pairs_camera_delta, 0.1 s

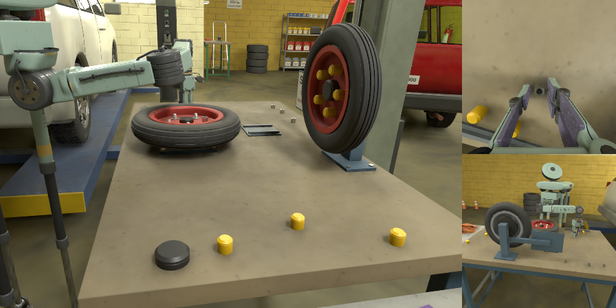R -186 -169 1371, -3 93 36, 57 31 -76, 30. Base. Camera 357, 3 -93 -35

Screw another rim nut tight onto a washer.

position x=+0 y=+0 z=+0 grip=-18 | base forward=+0 left=+0 turn_left=+0.0
